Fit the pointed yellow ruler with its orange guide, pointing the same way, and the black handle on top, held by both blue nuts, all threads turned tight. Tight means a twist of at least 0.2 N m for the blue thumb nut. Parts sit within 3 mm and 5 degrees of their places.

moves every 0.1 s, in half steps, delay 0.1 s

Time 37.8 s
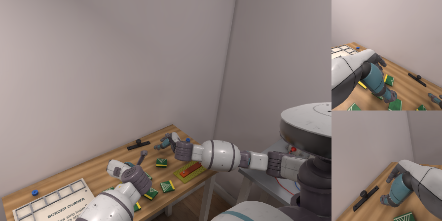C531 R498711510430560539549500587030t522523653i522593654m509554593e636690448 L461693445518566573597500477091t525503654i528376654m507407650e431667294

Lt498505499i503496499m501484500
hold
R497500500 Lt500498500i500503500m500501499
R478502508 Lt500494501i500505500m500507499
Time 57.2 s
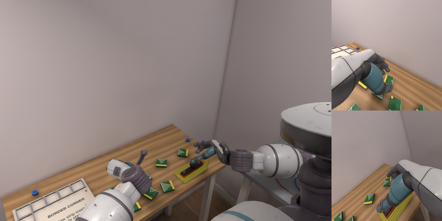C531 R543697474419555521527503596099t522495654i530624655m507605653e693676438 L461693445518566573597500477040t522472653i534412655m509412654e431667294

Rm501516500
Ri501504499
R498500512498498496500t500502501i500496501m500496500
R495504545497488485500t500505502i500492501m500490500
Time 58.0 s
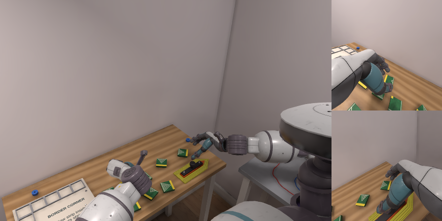C531 R543699489429571506510502599098t521497654i533616655m509616655e693666444 L461693445518566573597500477040t522472653i534412655m509412654e431667294

R507504610502458453500t500510500i500493500m500489500e464436548
R502502614506458454500t500510500i500490500m500489500e449448549
R498506611510458455500t500510500i500490500m500489500e437456547
R500506610515458456500t500510500i500490500m500489500
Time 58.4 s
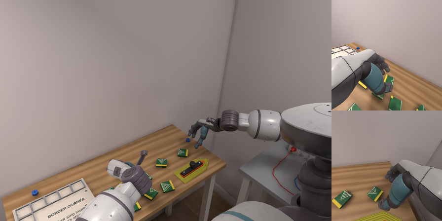C531 R545701510457590490481502598074t521510654i533607655m509602655e687653454 L461693444517566573597500477040t522472653i534412655m509412654e431667295

R499510607518458455500t500509500i500490500m500489500
R500520600522458456500t500509500i500490500m500490500
R500530584523462462500t500509500i500489500m500495500
R501540557517472472500t500509500i500494500m500497500
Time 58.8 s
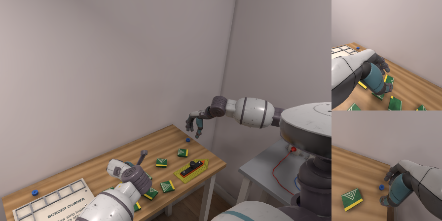C531 R547704532490599494452501588050t521521654i533595655m509588655e672647462 L461693445517566573597500477040t522472653i534412655m509412654e431667295

R501538531512484484500t500503500i500494500
R501530511t500504500i500496500
R502518501t500502499i500497499m500498499
Rt500501500m500499500
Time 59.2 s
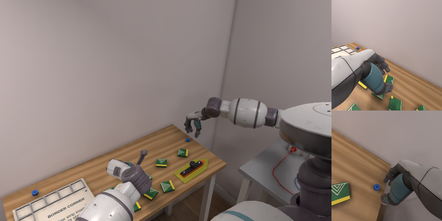C531 R547711538500600500444500583039t521527654i533587655m509587655e665647464 L461693445518566573597500477040t522472653i534412655m509412654e431667295

R501504498500500500500t500501500m501500500
Rt500501500m500501500
hold
hold
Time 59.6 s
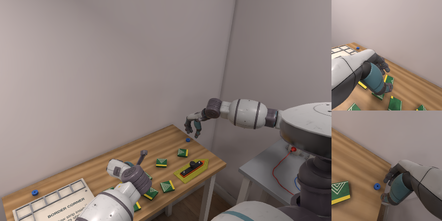C531 R547712538500600500444500583037t521529653i533586654m509586654e665648464 L461693445518566573597500477040t522472653i534412655m509412654e431667294

R478518495e483502505
R461536492
R462550490500498500500
R477550494
R491538498
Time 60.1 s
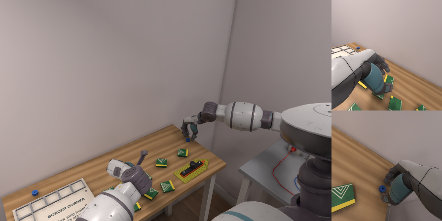C531 R542718537500600500443500582037t521529653i533586654m509587654e660650465 L461693444518566573597500477040t522472653i534412655m509412654e431667294

R498522499502500501500
R503514500t501501500i500501500
Rt501505499i500499500m500498499
R500516500t501509499i500497500m500496499
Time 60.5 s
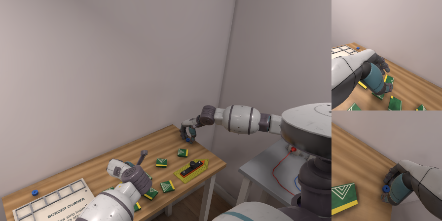C531 R541722536500600500443500582036t521530653i533586654m509587654e658653464 L462692444518566573597500477040t522472653i534412655m509412654e431667295

Rt501512498i500495500m500495499
Rt501512498i500495499m500496499
Rt501506499m500498500
R503514500t500500501i500498500
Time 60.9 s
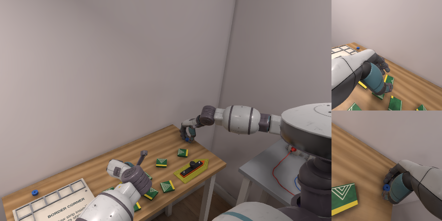C531 R540722537499600500443499582022t522540651i533584654m509582653e658653464 L461693444518566573597500477040t522472653i534412655m509412654e431667294

Rt500496501i500500501m500501501
R503512500t500499500i500498500m500498500
R503510500t500504499i500496500m500496499
Rt500506499
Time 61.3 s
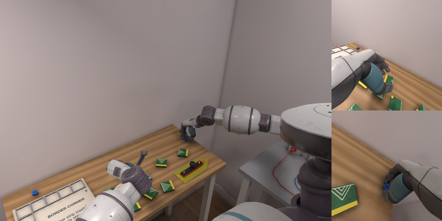C531 R540722537499600501443499582022t522540651i533582654m509582654e658653464 L461693444518566573597500477040t522472653i534412655m509412654e431667294

Rt500508498i499495499m500496499
Ri499494499m500495499
Rm500494499
Rt500506499
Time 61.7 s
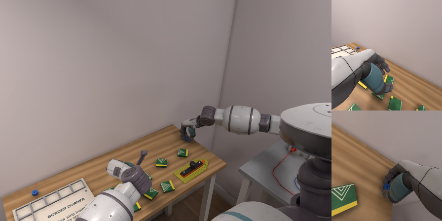C531 R540722537499600501443498582018t522542651i533581654m509581654e659653464 L461693444518566573597500477040t522472653i534412655m509412654e431667294

Rt500507499m500494498
hold
Rt500508498i500494499m500494498
Rm500493498
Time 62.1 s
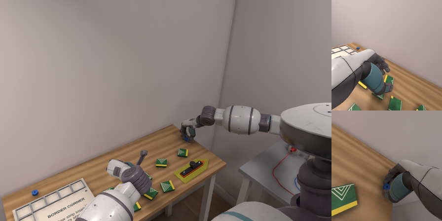C531 R540722537499600501443499582017t522542652i533580654m509580654e659653464 L461692444518566573597500477040t522472653i534412655m509412654e431667295

hold
hold
R502484497 L525506507500510503500t500504500i500497500m500497500
R502454494500498497500e509474505 L553512514502522504500i500496500m500496500
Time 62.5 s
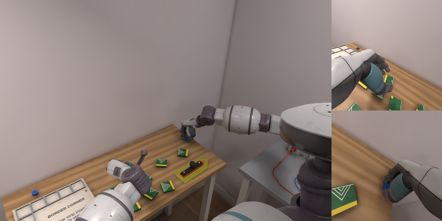C531 R540722537499600501443499582017t522542652i534580654m509580654e659653464 L461692444518566573597500477040t522472653i534412655m509412654e431667295

R505422481498486499500t501510498i499495499m499493498e525458504 L581518521503532505500t500504500
R511414457498472499500e540456498 L595518522505540507500
R519436428498462499500e556468491 L605524522505544507500
R522464405500456500500t501512497i499494499m500493498e565480485 L604522524505544507500
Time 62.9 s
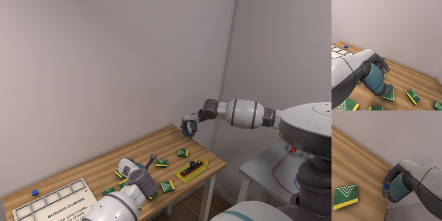C531 R541709533500600501436500577017t522541653i534579654m508579654e663646465 L477696448530566569590504457047t521476653i534408655m509408654e432670297

R526492393497456500500e566490481 L604524527505544507500
R525498392497458500500e562492480 L604522527508544506500
R525500392497458500500e556490478 L604522527509544505500
R526504390497458500500e553494478 L601526524508542503500
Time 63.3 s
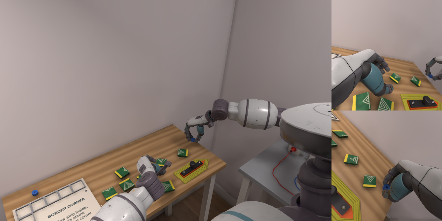C531 R546704512500600502416499554017t522541653i534578655m509579655e677643461 L499700453546565560573511432048t521476653i534408655m509408654e433673303

R528508392497456500500e547496479 L579522519506534502500
R525522397496458499500e538502481 L556526514503524502500
R517530424496468499500e523506487 L527520508502512501500
R509536456497480500500 L508516503
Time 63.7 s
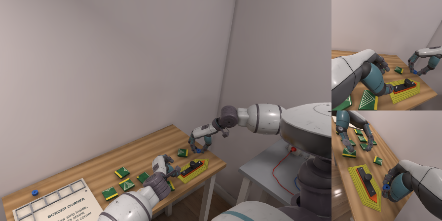C531 R551706490500600502404499527017t522541653i534578655m509579655e686642457 L516705456558564550554516417048t522476653i534408655m509408654e435675311

R503534480 L498514499
R501520496
R500508500498500499500 L500502500
R501506498
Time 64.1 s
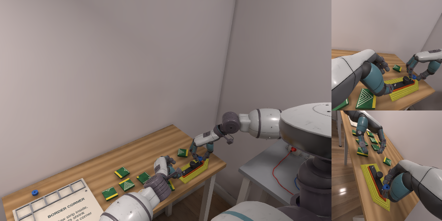C531 R552712485500600501402499518017t522541653i534578655m509579655e688644455 L517707456559564549552516416048t522476653i534408655m509408654e436677311

hold
R500502500
hold
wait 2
L506506505
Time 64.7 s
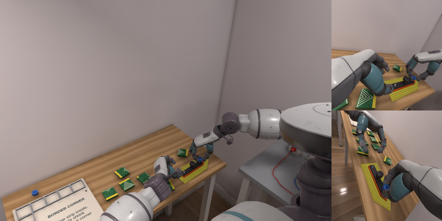C531 R552712485500600500402500518017t522541653i534578655m509579655e688644455 L517707456559564549553516416048t522476653i534408655m509408654e436677311

L521516512500502500500
L537530521
L549542529
L541548525
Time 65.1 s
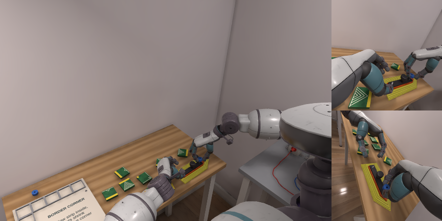C531 R552712485500600500402500518017t522541653i534578655m509579655e687644455 L522711459559564548552516416048t522476653i534408655m509408654e438680314

L527546514500502500500
L509534505
L503526500
L498520499
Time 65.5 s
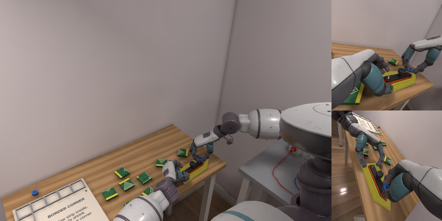C531 R552712485500600500402500518017t522541653i534578655m509579655e688644455 L528720462560564548551516415048t522476653i534408655m509408654e444688318

L500522500
L502522501t497501500
Lt496501500
L502520504t494502501
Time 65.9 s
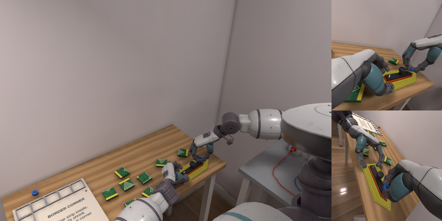C531 R552712484500600500402500518017t522541653i534578655m509579655e687644455 L527721462560564548551516415047t525475653i534408655m510407654e444689317

Rt502513496m500492497
L502520504t492503501m499502501
hold
Lt491504500m499502500
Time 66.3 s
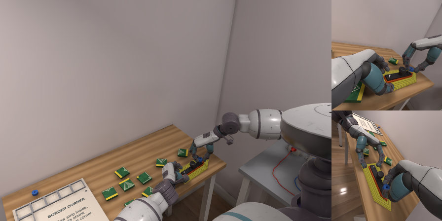C531 R552712484500600500402500518017t522542653i534578655m509579655e687645455 L527721462561564548550516415047t525475654i534408655m510407655e444688317

R498502503 Lt490504500
R496504505500498500500 Lt489504499
R495506506 Lt488504499m498502500
R496506505
R498506503 Lt487504499
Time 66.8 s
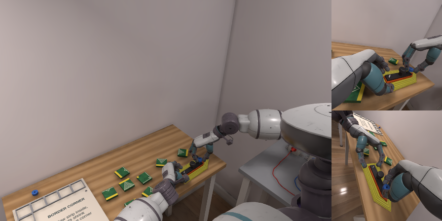C531 R552713484500600500402500517017t522542653i534578655m509579655e687645456 L527721462561564548551516415047t525475653i534408655m509407654e444689317

R498506503
R499506504 Lt487504500
R500506503 Lt486504500
R500506503 L500520503
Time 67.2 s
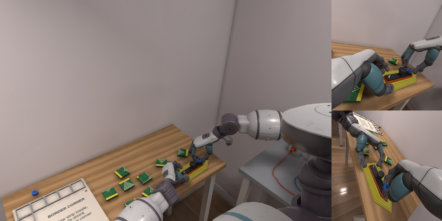C531 R551714484500600500402500517017t522542653i534578655m509579655e687645456 L527720462560564548551516415047t524476653i534408655m509407654e444689317

R502506504 Lt486505499
R501506506 Lt485505499m500502500
R499506507
R497506508 Lt485505499
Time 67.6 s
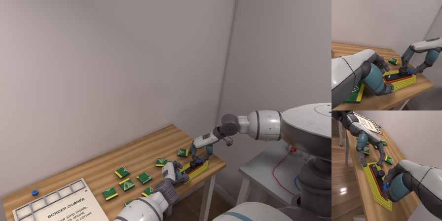C531 R552715485500600500402500517017t523542653i534578655m509579655e687646456 L527720462561564548551515415048t523476653i534408655m508408654e444689317

R495506506 Lt484505499
R493506502500506500500
R496506499500516500500 Lt484505499
R498506499500524500500t501513496m500495498 Lt484506499m500501500
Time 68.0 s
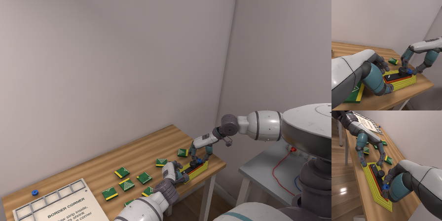C531 R551715485500600500402500519016t523541653i534577655m509578654e686646456 L527720462561564548551515415047t523475653i534408655m509408655e444689317

R501506498500528500500 Lt483506499
R500506500500528500500
R500506503500528500500
R499506504500528500500
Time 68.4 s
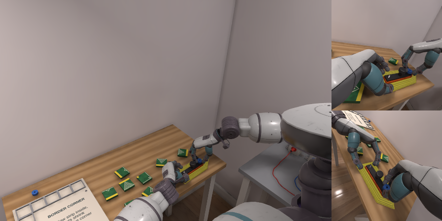C531 R551715484500600500407500536016t521541653i534577655m509579654e688647455 L527720462561563548551515415047t523475653i534408655m509408655e444688317

R499506504500528500500 Lt482506498
R496506505500528500500 Lt482507498
R495506503500530500500
R496506502500530500500 Lt482507498m501500500
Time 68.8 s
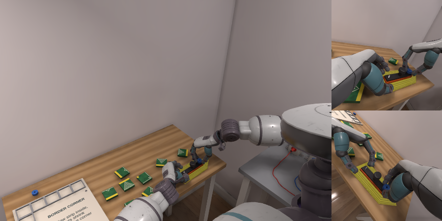C531 R551715484499600500416499554016t522541653i534577655m509579654e687650454 L527720462561563548551515415047t522475653i534408655m509408655e444689318

R496506502501528498500
R498506503501528498500t503514496m499494498
R498506503500528500500 Lt482508499m500499500
R498506503500522500500 Lt481508499
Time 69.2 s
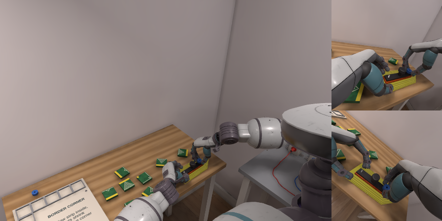C531 R551715484500600500428499570016t522541653i534577655m509578654e685653454 L528720462561563547551514415047t522475653i534408655m510409655e444688318

hold
L499522502
hold
hold
R497504508t502507498i499498499m500497499 L499522502t481509498
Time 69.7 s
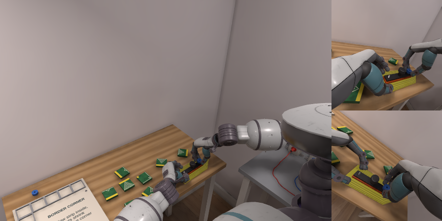C531 R551715484499600501435499576016t522541653i534577655m508578654e684654454 L528720462561563548551514415047t522475653i534408655m510408655e444688318

R494502511t500499500i500499500m500499500
R491502508i500501500m500501500
R489502501500502500500
R492502488t500502499i500502500m500502500 Lt481509498
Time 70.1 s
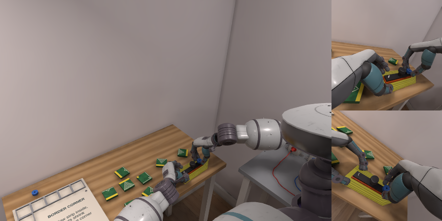C531 R550715484500600500435499576021t521537653i534577654m508578654e683654455 L528720462561563548551514415047t521476653i534408655m510408655e444688318

R502502478t501502499i500502500m500502500 Lt481509498
R523502493t501497500i500506500m500505500 L500520500t481509498
R538504513t501493500i500506500m500505499
R528504535t500494501i500505500m500503499e519482495
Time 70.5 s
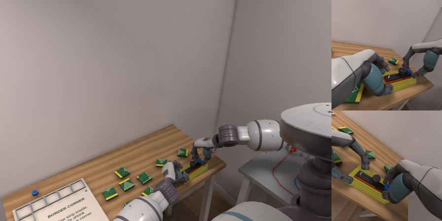C531 R552715482499600501436499576027t521537653i534583655m508586655e685655454 L527720462561563547551514415048t521476653i534408655m510408655e444688318

R504504549t500496501m501502500
R471504536m501499500
R448504507t500499500
R452502474m500498500 Lt483510499
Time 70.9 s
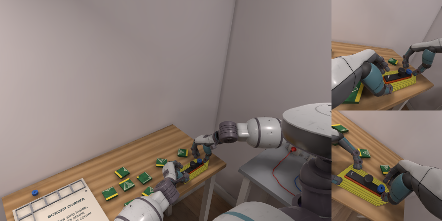C531 R551716489499600500436500577036t520530654i534586655m509587654e685653454 L528720462561564548551514415048t520476653i534408655m510408655e444688318

R471500454
R506500454t505505499 Lt484510499
R535500472t502503500
R551502507t500501500e545478485
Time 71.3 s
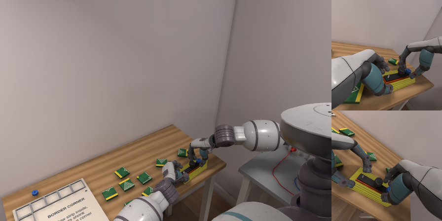C531 R548715481500600501436499577035t521531653i534586655m509586655e681656455 L527720462561563548551514415048t521476653i534408655m510408655e444688318

R547504535498500499500e537474489 Lt484510499
R519504551t500499500m499496499
R487504548 Lt485510499
R457504525
